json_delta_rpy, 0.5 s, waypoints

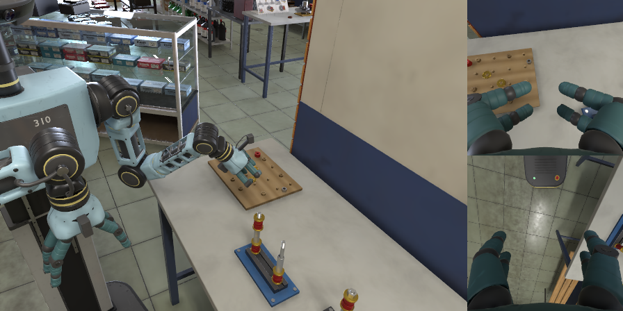R 412 -9 292, 0 0 -100, 0 100 0, 112, tips 19 -66 131, 19 66 131, -19 66 131, -19 -66 131. L 330 524 166, 29 64 -71, 92 -40 1, 33, tips 19 24 109, 19 -25 110, -19 -25 109, -19 25 109. Base. Camera 883 -94 802, -60 57 -57, 67 74 3

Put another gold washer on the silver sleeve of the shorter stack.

{"right": {"position": {"x": 0.2, "y": 0.3, "z": -0.1}, "rotation": {"roll": -0.1, "pitch": 0.0, "yaw": 0.0}}, "left": {"position": {"x": -135.6, "y": 167.3, "z": -79.3}, "rotation": {"roll": -4.7, "pitch": 2.4, "yaw": 4.4}, "index": {"index_x": 0.0, "index_y": -0.2, "index_z": 0.1}, "middle": {"middle_x": 0.0, "middle_y": 0.3, "middle_z": 0.1}, "ring": {"ring_x": 0.0, "ring_y": -0.6, "ring_z": 0.3}}, "base": {"forward": 0.0, "left": 0.1, "turn_left": 0.0}}
